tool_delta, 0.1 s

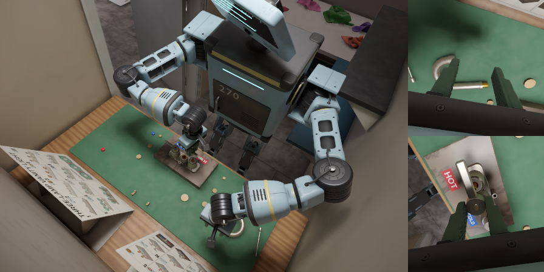R 13 883 554, 0 100 0, -69 0 -72, 28. L 103 915 249, -1 100 0, -84 0 54, 50. Base. Camera 1058, 6 81 58, 100 -7 0

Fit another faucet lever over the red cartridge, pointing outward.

R517498518500501493473 L500500501 B500500500
